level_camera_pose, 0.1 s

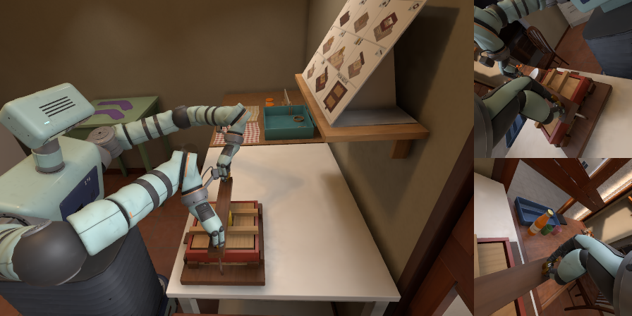R -92 508 402, 1 100 0, 51 -1 -86, 3, tips 8 28 103, 14 50 104, 6 37 53. L -76 508 662, 0 100 -1, 42 1 91, 2, tips 17 -30 103, 13 -52 104, 6 -38 53. Base. Camera 1455, -4 55 84, 100 8 0
R477627350501600500551499414003t500500500i500500500m500500500 L481627415500600499542501591002t500500500i500500500m500500500 B500500500

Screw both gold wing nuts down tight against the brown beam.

R477627350500600500544500410000t518538476i507467479m500500501 L481627415501600500546500589000t492467481i508539474
